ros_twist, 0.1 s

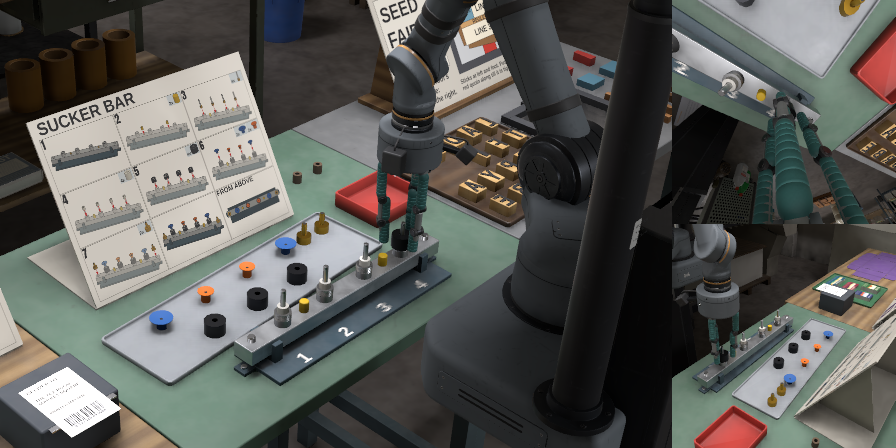R 439 -159 83, -1 0 -100, 97 -25 -1, 42. Camera -468 1065 1046, 55 -64 -53, -74 -67 5

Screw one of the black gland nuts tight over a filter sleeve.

twist: {linear: {x: 0.000, y: 0.000, z: 0.000}, angular: {x: -0.01, y: 0.01, z: 2.06}}
gripper: {position: 0.042}
